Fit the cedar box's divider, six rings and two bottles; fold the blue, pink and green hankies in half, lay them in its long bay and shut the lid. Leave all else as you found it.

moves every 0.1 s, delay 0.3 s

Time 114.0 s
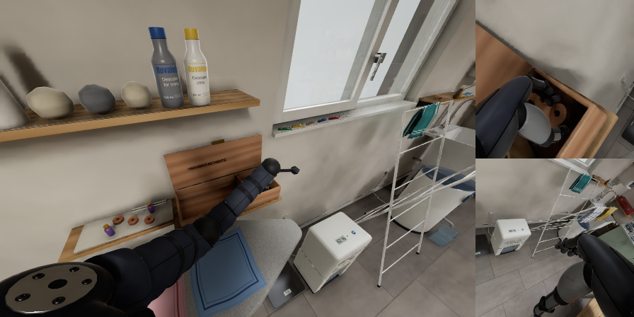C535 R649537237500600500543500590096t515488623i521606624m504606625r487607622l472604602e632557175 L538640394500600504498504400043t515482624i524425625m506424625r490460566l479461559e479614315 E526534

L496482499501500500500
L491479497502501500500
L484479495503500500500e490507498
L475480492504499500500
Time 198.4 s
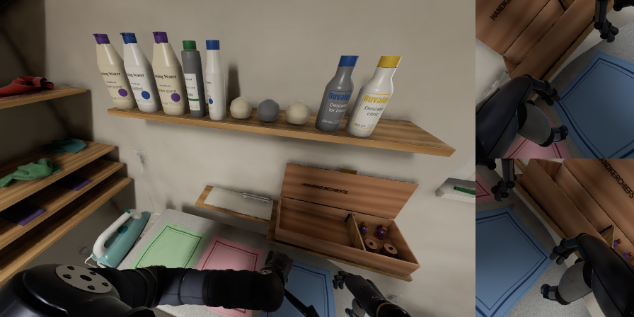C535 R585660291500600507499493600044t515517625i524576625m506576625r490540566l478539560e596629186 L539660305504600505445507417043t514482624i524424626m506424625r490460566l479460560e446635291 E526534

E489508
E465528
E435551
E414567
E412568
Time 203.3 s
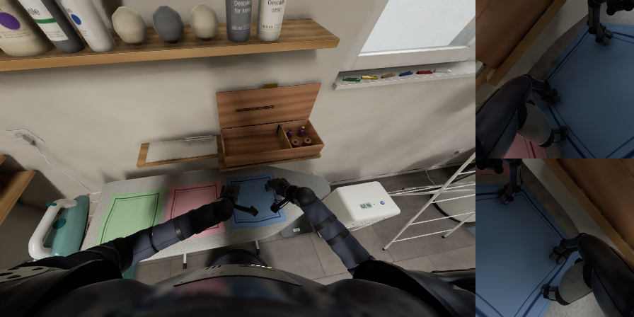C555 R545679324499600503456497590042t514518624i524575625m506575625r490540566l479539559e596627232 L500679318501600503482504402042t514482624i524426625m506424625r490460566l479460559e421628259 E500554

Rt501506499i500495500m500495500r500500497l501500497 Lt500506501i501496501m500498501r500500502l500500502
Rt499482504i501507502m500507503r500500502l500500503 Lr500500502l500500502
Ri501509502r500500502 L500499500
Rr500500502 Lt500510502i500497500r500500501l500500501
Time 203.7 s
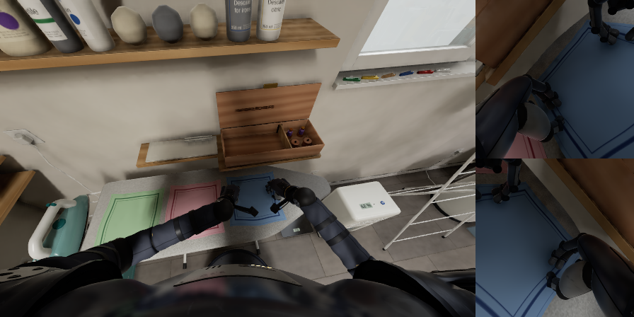C555 R545680323499600503456497590009t517540620i522564623m506565622r490540562l479539556e596627232 L500680317501600504482504402014t516464621i523436624m506433623r490460563l479460557e421629258 E500554

Rt499492501r500500502 Lt500508501
Rt499494501
R500500500 L500500500t499507501
Rt499494501
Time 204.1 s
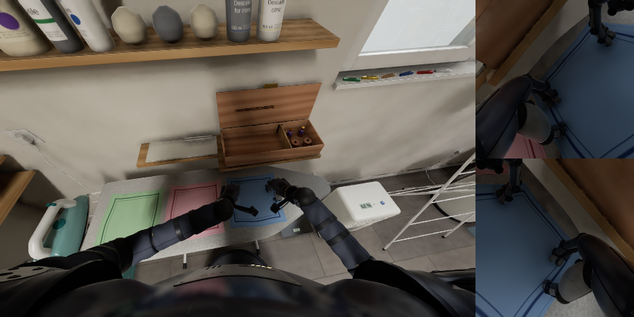C555 R545680324498600503457497590034t516524624i524572626m506572625r490540565l479539559e596627232 L500679318501600504482504402035t516477624i524427625m506428625r490460566l479461560e421628258 E500554

Rt499495501
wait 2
R501502500t498497500 L499503499t499502500
R502504499t499500500i500499500m500499500 L499504498t499500500
R502504499t500506499i500497499m500497499r500501500l500500499 Lt500493499i500503500m500502500r500500499l500500499
Rt499502500i500498500m500498500l500500501 Lt501486497i499506499m500506498r500500497l500500498
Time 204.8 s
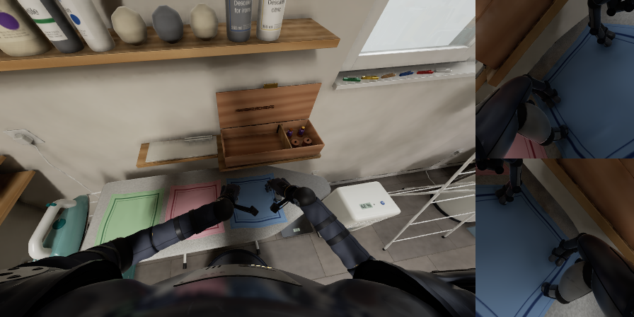C555 R544679324498600503457497590037t515520625i524572626m506572625r490540566l479539560e596627232 L500679318501600504482504402039t515481625i524427625m506428625r490460566l479461560e421628258 E500554

Rt500506499i500497499m500497499l500500499 Lt502479495i499510498m500509497l501500497
Rt499499500i500501500m500501500l500500501 Lt502480495i499508498m500508498r500500497
Rt499500500i500501500 Lt499510502i501496501m500496502r500500502l500500502
Lt498516504i501492502m500493503r500500502l500500502
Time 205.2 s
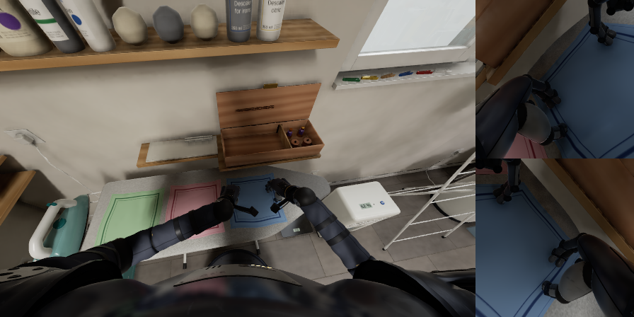C555 R545680324499600503457497590032t516523624i524570625m506570625r490540566l479539559e596627233 L500680318501600503482504402032t515477624i524430625m506430624r490460565l478461559e421629259 E500554

Rt499502500i500498500m500498500 Lt499513503i501492502m500495502
Rt500507499r500500499l500500499 L500502500t499509503i500498501r499500501l500500501
Rt500515497i499494499m500493498r500500497l501500497 Lt499508502i500502500m500501500
Rt501522494i499491498m500491497 Lt499509502r500500501
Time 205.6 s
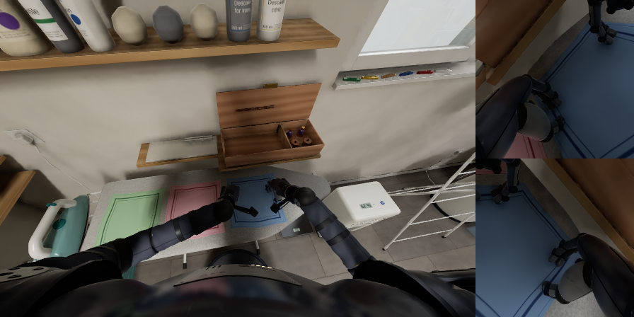C555 R545680324499600503457497590033t516522624i524571625m506571625r490541566l479539560e596627232 L500680318501600504482504402025t516470623i524430625m506431625r491460565l479461559e421629258 E500554

Ri499492498m500492498r500500497l501501497 Lt499509502
Rt500507499m500496500r500500497l501500497 Lt499510502
Rt498483505i501508502m500508503r500500502l500500502 Lt499510501
Ri502511503r499501503l500500502 Lt499510501
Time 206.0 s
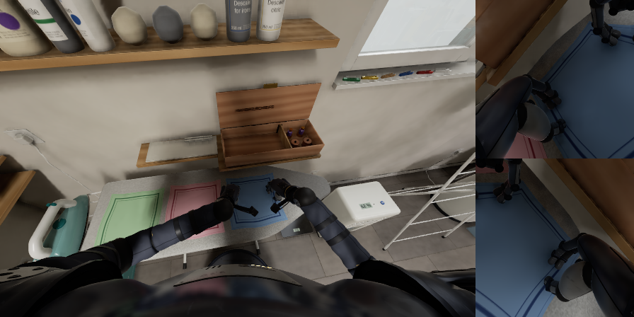C555 R545680324499600503457497590008t516539620i523563624m506562622r490541563l479539557e596627232 L500680318501600504482504402026t515472624i524431625m506431625r490460566l479461560e421629258 E500554

Rt499487503i502510503m501506502r499501503l500500502 Lt500499500i500502500m500501500
Rt499490503m500501501r500500502l500500502 Lt500492499i499504499m500504499r500499498l500500499
Rt500499501i500499500m500499500 Lt501487497i499506498m500506498r500500497l501500497
Rt500507499i499494499m500496499r500499499l500500499 Lt502481495i499509498m500509497r500500497
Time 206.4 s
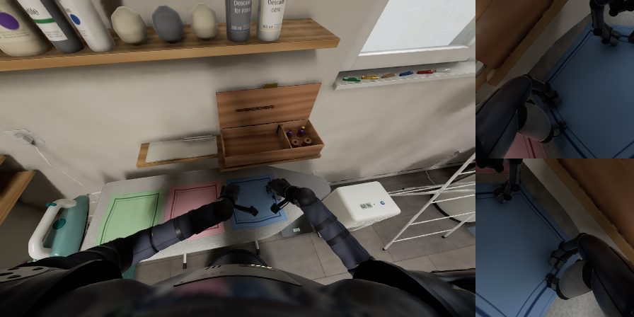C555 R545680324498600503457496590018t516534622i523567625m506567625r490541564l479539558e596627232 L500679318501600504482504402028t515474624i524431625m506431625r490460566l479461560e421629258 E500554

Rt501513496i499490497m500493497r500500497l500500497 Lt502483494i499508498m499507497r500500497l501499497
Rt501511497i499493498m500494498l501500497 Lt501490497m500505499r500500497l500500498
Rt500505499i500497499m500498499r500500497l501501497 Lt498516505i501494502m500494503r500499503l500501502
Rt499487503i500503501m500504502r500500502l500500502 Li502491503r500500505l500501504
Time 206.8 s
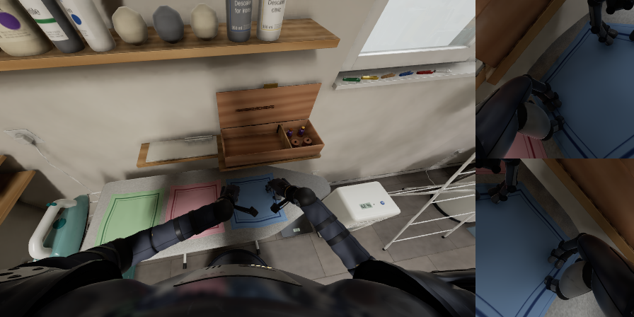C555 R545680324499600503457497590017t515534623i524566625m506565625r490540565l479539559e597627232 L500680318501600504482504402004t516458621i523439624m506439623r490460563l479461557e421629258 E500554

Rt499486504i501504502m500504502r500499503l500499502 Li502490503r499499503
Rt499488503i501505502l500499503 Lt499511502i502493502r500500502
Rt499490503r500500502 Lt499510502i501496501
Rt499489502 Lt499511502
